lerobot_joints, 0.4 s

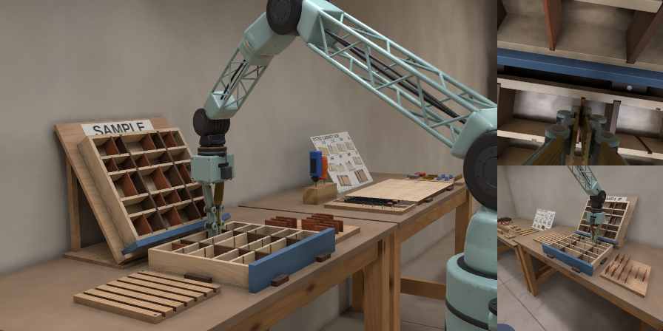R joints 16 55 77 0 49 -18, 931 -263 59, 0 0 -100, 3 -100 0, 3. Torso joints 149. Camera -177 1108 477, 58 -81 -12, -82 -58 -2
{"j1.pos": 16.3, "j2.pos": 54.8, "j3.pos": 76.6, "j4.pos": 0.1, "j5.pos": 48.6, "j6.pos": -18.2, "grip.pos": 2, "t1.pos": 148.6}

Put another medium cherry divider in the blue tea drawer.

{"j1.pos": 16.3, "j2.pos": 54.8, "j3.pos": 76.9, "j4.pos": 0.1, "j5.pos": 48.1, "j6.pos": -18.3, "grip.pos": 9, "t1.pos": 148.5}
